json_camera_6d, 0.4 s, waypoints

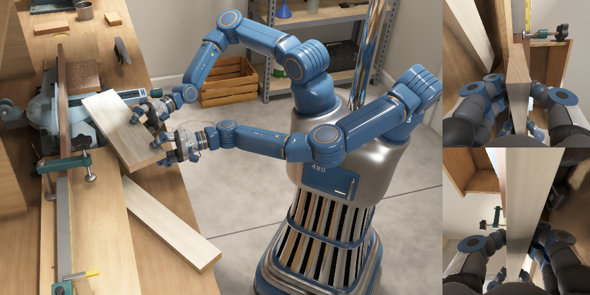R -273 -72 1469, -67 52 -52, 6 74 67, 19, tips 0 -21 115, 14 21 116, -16 21 116. L -187 9 1371, -95 23 -19, -5 -76 -65, 22, tips 0 26 116, 15 -19 118, -15 -18 117. Camera 1808, 0 -77 -64
{"right": {"position": [-0.273, -0.072, 1.469], "rotation": [-0.736, -0.422, 0.530, 0.056, 0.742, 0.669], "gripper": 0.019, "thumb": [0.000, -0.021, 0.115], "index": [0.014, 0.021, 0.116], "middle": [-0.016, 0.021, 0.116]}, "left": {"position": [-0.187, 0.009, 1.371], "rotation": [0.297, 0.608, -0.736, -0.055, -0.759, -0.649], "gripper": 0.022, "thumb": [0.000, 0.026, 0.116], "index": [0.015, -0.019, 0.118], "middle": [-0.015, -0.018, 0.117]}}

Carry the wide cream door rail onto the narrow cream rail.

{"right": {"position": [-0.261, -0.087, 1.456], "rotation": [-0.737, -0.424, 0.527, 0.049, 0.744, 0.667], "gripper": 0.005, "thumb": [0.000, -0.005, 0.105], "index": [0.016, 0.006, 0.108], "middle": [-0.016, 0.006, 0.109]}, "left": {"position": [-0.176, -0.003, 1.360], "rotation": [0.289, 0.610, -0.738, -0.053, -0.760, -0.648], "gripper": 0.004, "thumb": [0.000, 0.003, 0.102], "index": [0.015, -0.004, 0.108], "middle": [-0.015, -0.003, 0.108]}}
